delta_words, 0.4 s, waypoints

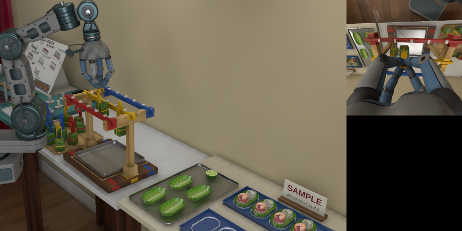R -254 507 1469, 11 99 0, 5 0 100, 9, tips 0 -14 156, 14 0 156, 0 14 157, -15 0 157. Base. Camera 879, 1 39 92, 100 -3 0

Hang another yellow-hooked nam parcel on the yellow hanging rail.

R right 13 down 44 near 1 tipleft 6 close 9t500505497i489500494m500489494r510500495 B500500500
